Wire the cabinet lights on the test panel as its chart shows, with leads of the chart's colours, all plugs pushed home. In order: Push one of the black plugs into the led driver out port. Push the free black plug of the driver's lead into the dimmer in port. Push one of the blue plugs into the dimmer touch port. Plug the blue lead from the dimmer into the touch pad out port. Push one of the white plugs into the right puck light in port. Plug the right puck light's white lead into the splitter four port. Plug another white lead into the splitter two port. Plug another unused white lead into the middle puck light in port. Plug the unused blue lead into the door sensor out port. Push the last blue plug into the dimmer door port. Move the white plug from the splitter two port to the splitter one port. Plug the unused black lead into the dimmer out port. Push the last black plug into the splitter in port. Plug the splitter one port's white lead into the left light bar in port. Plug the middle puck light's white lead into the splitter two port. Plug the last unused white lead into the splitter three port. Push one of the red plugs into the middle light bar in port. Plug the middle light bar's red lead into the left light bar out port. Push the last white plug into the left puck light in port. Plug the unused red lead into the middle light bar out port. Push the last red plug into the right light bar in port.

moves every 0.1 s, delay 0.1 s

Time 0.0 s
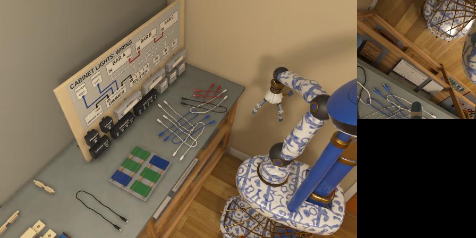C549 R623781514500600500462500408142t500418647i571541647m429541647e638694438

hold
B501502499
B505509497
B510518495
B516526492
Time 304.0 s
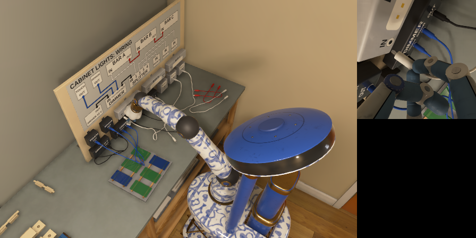C549 R430798514463590524575544450013t500528600i507499641m492499642e508727441

R497500505496500494500
R498499504498500497500
R496500503
R495500503
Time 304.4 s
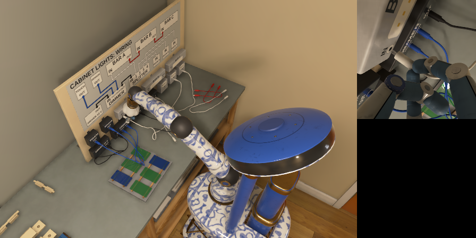C549 R429798517472594518579533448013t500528601i507499641m492499642e502733447

R494499504
hold
hold
Rt500500501
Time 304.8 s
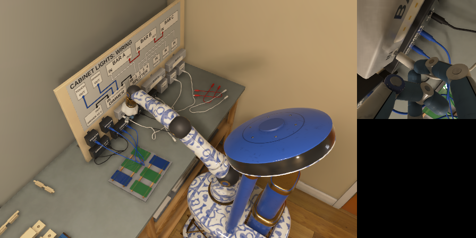C549 R428798518472594518579533448013t500528600i507501642m492501642e501735448

hold
R498500501t500500502
R496500503
R494499505
R492499506
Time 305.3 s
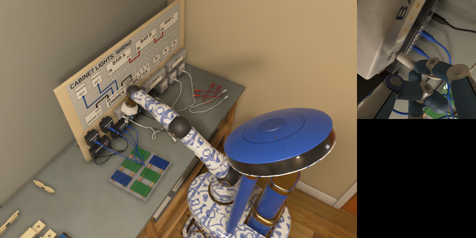C549 R427797518472594518579533448014t500528603i507503643m492504643e501736449

R491499506
R490500507
R490500507
R493500505
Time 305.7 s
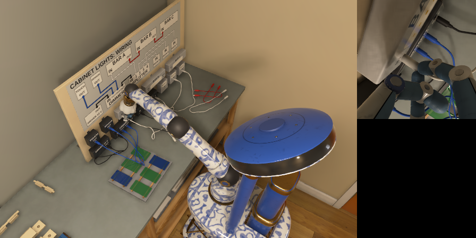C549 R425797520473595517579532448018t500528603i507508644m492509644e499739451

hold
R495500504
hold
Ri499499497m499500498
Ri508504499m492504499
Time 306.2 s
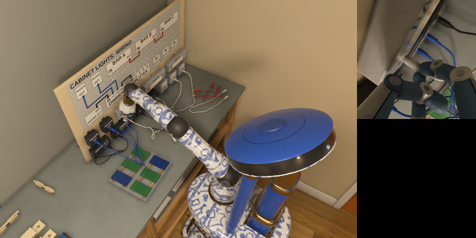C549 R424797520473595517579532448020t500528603i507510644m492510644e499739452

Rt500500498
Ri509502499m491502499
Ri506502500m494502500
Ri501498502m500498502
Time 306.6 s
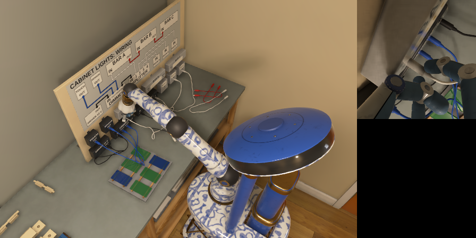C549 R423797521472594518579533448031t500528601i515513642m483513642e498740452

R500500500i497496502m505495502
Rt500500501i495495502m506494502
Ri498497502m503496502
Rt500500502
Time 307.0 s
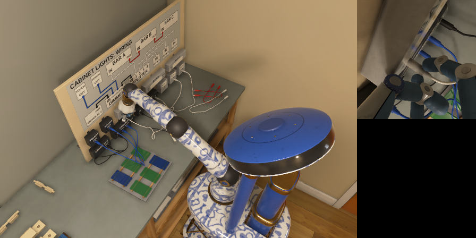C549 R423797521472594518579533448024t500528601i513509645m486509645e498740452

Rt500500501m501498502
Ri500499501
Rm502498501
R501498499m503498500
R506489495m503499499
R512479488m503500497
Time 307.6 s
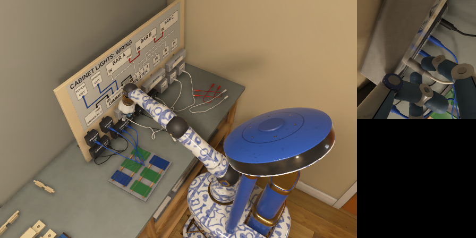C549 R424797520472594518579533448023t500528602i513508647m487507648e499738451

R520476476500499499500m501501498
R524481467500497498500m498501500
R521491467500492496500
R517499471500486494500m498501501
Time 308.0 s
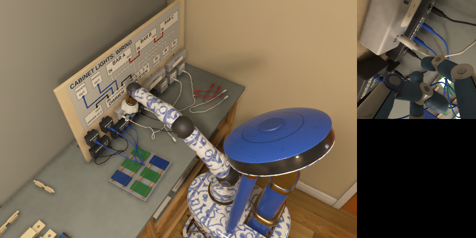C549 R432788510472594517581533451023t500528602i513508647m488507646e508727441

R513505474499479492500
R512507475499475491500t500500499
R510508477498472490500t500500498
R510510478497470490500
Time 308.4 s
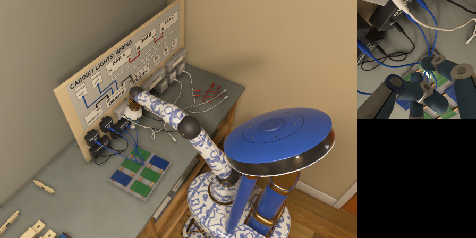C549 R437790500477597511593525474023t500528602i513508647m487508647e511724439

R509510480497470492500
R508510481496470493500t500500501
R508510482495469494500
R507511483494469495500t500500502
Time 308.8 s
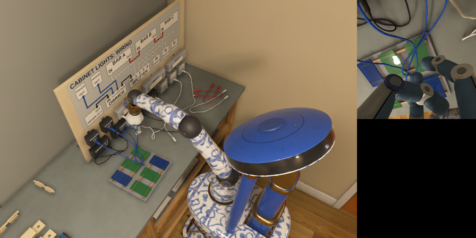C549 R441795490489599497597511522024t500528601i513508647m487508647e511724441

R506511484494471496500
R505510486494473496500
R504508489494477497500
R504506492495483498500
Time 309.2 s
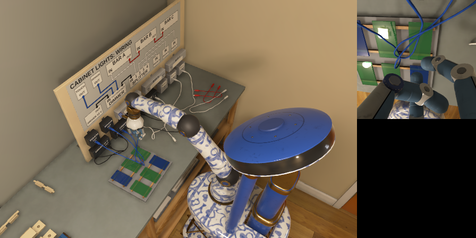C549 R444799483497599488583509555024t500529602i513508647m487508647e510726443

R503503495497490500500
hold
R500500500
hold
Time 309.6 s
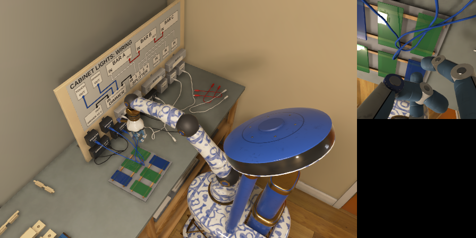C549 R445800481501599483572511568023t500528603i513508647m487508647e509727444

hold
hold
B500498500
B500491500
B500481500
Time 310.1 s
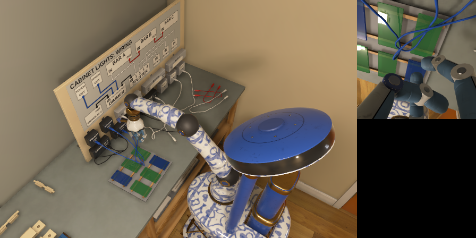C549 R445801481501599483573511568024t500529602i513508647m487508647e510727445

B501470500
B501461499
B501454499
B500447500
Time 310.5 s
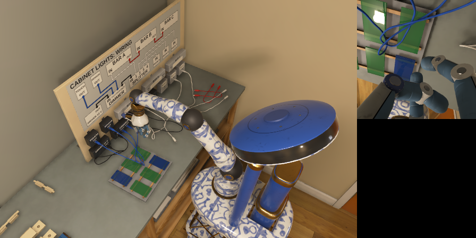C549 R451801491501599483573511568024t500528603i513508647m487508647e516727454

B501442500
B501439499
B501439499
B501440499
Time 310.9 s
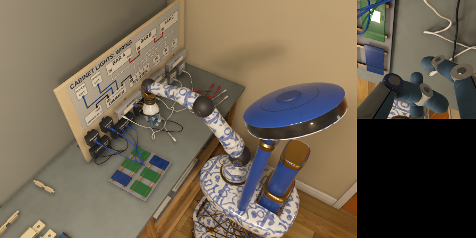C549 R467801514501599483573511568024t500529602i513508647m487508647e533727479

B501443500
B501448500
B501454499
B500462499
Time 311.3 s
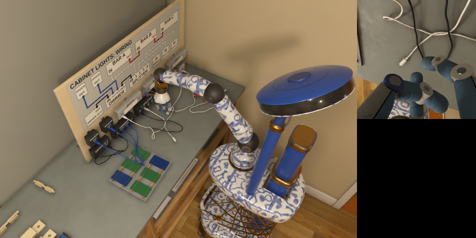C549 R480800533501599483573511568024t500528602i513508647m487508647e545727498

B500472500
B500482500
hold
hold
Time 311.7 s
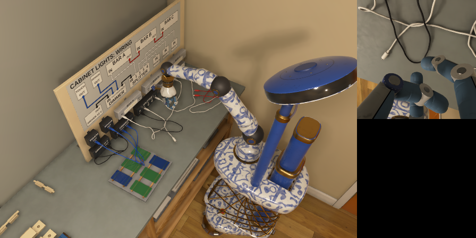C549 R486801542501598483573511567024t500529602i513508647m487508647e550727505

hold
hold
hold
hold
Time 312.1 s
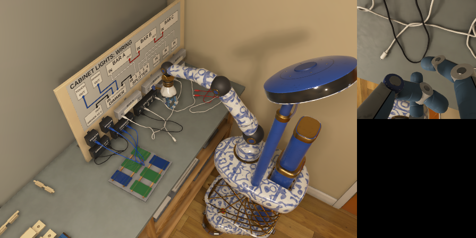C549 R486801542501599483573511567024t500528602i513508647m487508647e550727505

R500501499498492500500
R500501498495484499500
R500503494493477499500
R501504489491472500500
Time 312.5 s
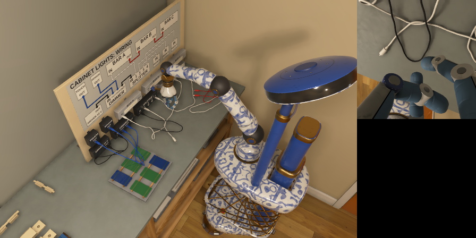C549 R486801541504598479562514577024t500529602i513508647m487508647e548729507

R502505485489469502500
R501506485487468503500
R501507485486468503500
R502508484485469504500
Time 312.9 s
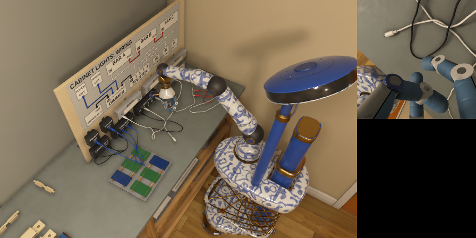C549 R486803535514594468521529593024t500528602i513508647m487508647e545734511

R502510483484470505500
R502512482484471506500
R501514482485474506500
R502517482487478506500
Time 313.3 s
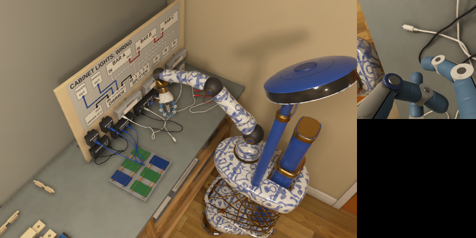C549 R487808527524586456478549584024t500529602i513508647m487508647e542739515

R502522482490485504500
R502527481494491503500
R501529485497496501500
R501527492
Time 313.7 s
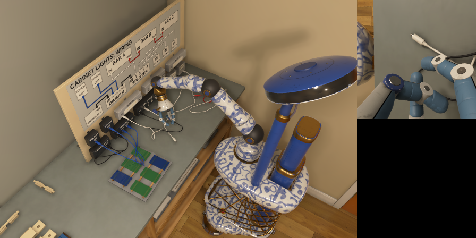C549 R488818519529582451459557571024t500528603i513508647m487508647e539742516

R500517497
R500505499
hold
hold
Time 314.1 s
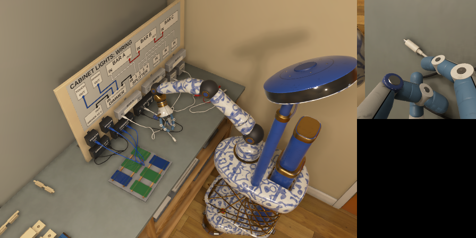C549 R488824517529582450459558571024t500529602i513508647m487508647e538743516

hold
hold
R503506493500497500500
R506511486500495500500
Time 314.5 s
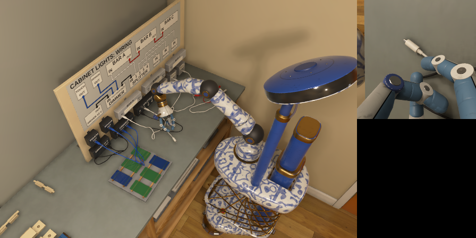C549 R488824517529582450459558571024t500528603i513508647m487508647e538743516

R506514484500496500500
R505513487500498501500
R504513491
R503511494
